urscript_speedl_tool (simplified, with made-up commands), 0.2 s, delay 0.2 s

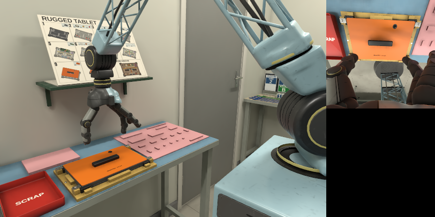R -214 300 781, 1 100 0, 74 0 67, 126, tips 0 -76 176, 30 125 157, 0 73 178, -30 124 157. Base. Camera 461, 0 25 97, 100 0 0

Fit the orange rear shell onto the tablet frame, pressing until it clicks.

halt
